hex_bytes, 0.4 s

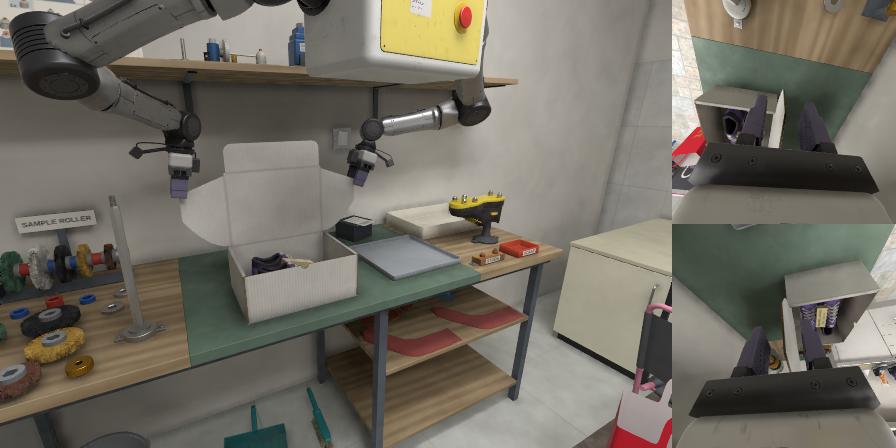R 63 206 1129, -31 94 -15, 43 0 -90, 40. L -423 187 888, -15 99 -8, -45 0 90, 40. Base. Camera 499, 0 30 95, 100 1 0

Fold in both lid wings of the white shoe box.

78C80A8CA80080080093078D7FF8C9800800800925800800800
